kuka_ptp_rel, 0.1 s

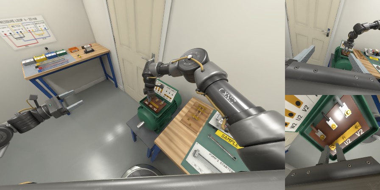R joints 95 -3 -130 61 -56 23 -123, 617 -76 75, 0 0 -100, -98 -21 0, 21. L joints -9 50 20 120 -41 13 -119, 490 348 262, 71 -71 -7, -70 -71 5, 110. Torso joints 813. Camera 130 -3 658, 68 -3 -74, -4 -100 0

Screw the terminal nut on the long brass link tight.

R: PTP_REL {A1 -0.05, A2 -0.06, A3 -0.07, A4 -0.18, A5 0.02, A6 0.11, A7 -0.08}
R: GRIP(0.0)
L: PTP_REL {A1 0.09, A2 0.01, A3 -0.10, A4 -0.07, A5 -0.01, A6 -0.02, A7 -0.02}
